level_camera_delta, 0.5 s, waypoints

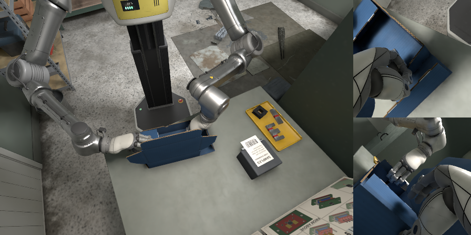R -142 682 257, 63 76 -13, 77 -61 19, 60, tips 12 10 134, 24 87 135, 6 86 135, -12 85 131. L 107 693 337, 48 88 -1, 88 -47 6, 0, tips 26 -84 111, 22 -94 114, 5 -91 120, -14 -85 114. Base. Camera 766, -3 86 51, 100 3 0

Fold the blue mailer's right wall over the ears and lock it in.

R500503499497500507483t501510500i500492499m500492500r500492500 L502507502501498497500t501496496i503504500m500501500r498497502 B500500500
